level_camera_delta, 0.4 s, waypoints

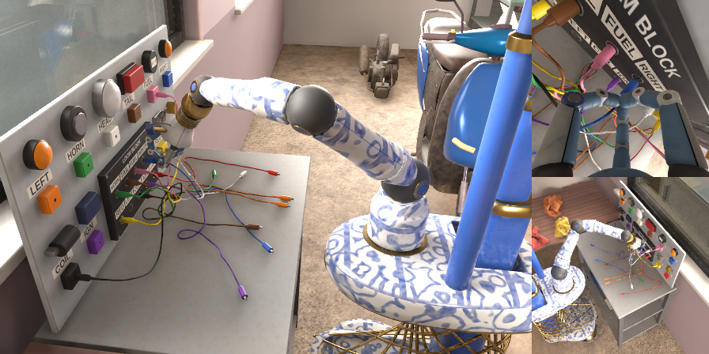R -282 598 1082, -56 82 8, -14 -19 97, 0, tips 0 -8 133, 8 2 129, -3 6 134. Base. Camera 742, 0 51 86, 100 -1 0

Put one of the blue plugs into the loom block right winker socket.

R492499501502500507500t500513490i488496491m517486482 B500500500
